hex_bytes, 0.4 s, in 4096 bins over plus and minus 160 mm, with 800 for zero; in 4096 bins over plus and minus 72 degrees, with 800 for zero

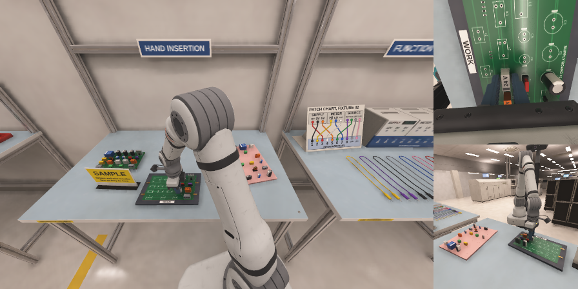R -192 621 437, 0 100 1, 0 -1 100, 20. Base. Head -17 38. Camera 658, 0 61 79, 100 0 0

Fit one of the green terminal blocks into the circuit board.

72D86F644800800800D21800800800800800
